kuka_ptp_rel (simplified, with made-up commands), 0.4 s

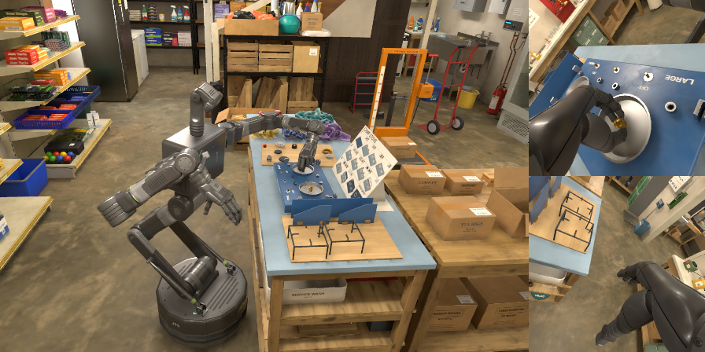R joints 122 85 -77 111 -84 91 -162, 392 -401 243, 0 0 -100, 99 17 0, 96, tips 15 -12 123, 21 106 124, 4 106 125, -13 107 122, -28 104 102. L joints 90 73 -77 90 124 -88 -74, 424 362 70, 0 0 -100, 4 100 0, 17, tips 15 -32 123, 24 -64 125, 6 -64 125, -10 -43 56, -22 -42 51. Torso joints 236. Base. Camera 919 -1264 962, -35 80 -49, 91 42 3

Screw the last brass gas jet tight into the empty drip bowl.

R: PTP_REL {A1 0.10, A2 -0.08, A3 0.06, A4 -0.08, A5 0.03, A6 0.12, A7 0.01}
L: PTP_REL {A1 -1.49, A2 11.35, A3 0.86, A4 18.62, A5 -19.17, A6 22.04, A7 48.15}
L: GRIP(20.6)
L: SET_thumb({thumb_x 0.0, thumb_y 2.5, thumb_z 0.7})
L: SET_middle({middle_x 0.1, middle_y -0.9, middle_z 0.0})
L: SET_ring({ring_x 0.4, ring_y 1.7, ring_z 5.6})
L: SET_little({little_x -0.5, little_y 1.4, little_z 4.5})
